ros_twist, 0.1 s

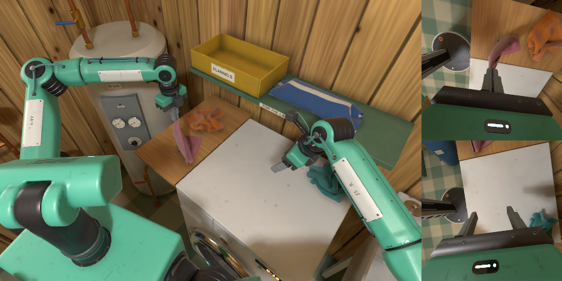R 500 -307 293, 12 42 -90, 96 -29 0, 69. L 561 113 275, 0 1 -100, 96 -29 0, 2. Base. Camera 11 -306 899, 59 29 -75, 41 -91 -3

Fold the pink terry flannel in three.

right_twist: {linear: {x: -0.027, y: 0.018, z: -0.091}, angular: {x: 0.36, y: -0.13, z: 0.03}}
right_gripper: {position: 0.064}
left_twist: {linear: {x: 0.002, y: -0.093, z: 0.100}, angular: {x: 0.00, y: 0.00, z: 0.00}}
left_gripper: {position: 0.001}
cmd_vel: {linear: {x: 0.000, y: 0.000}, angular: {z: 0.00}}
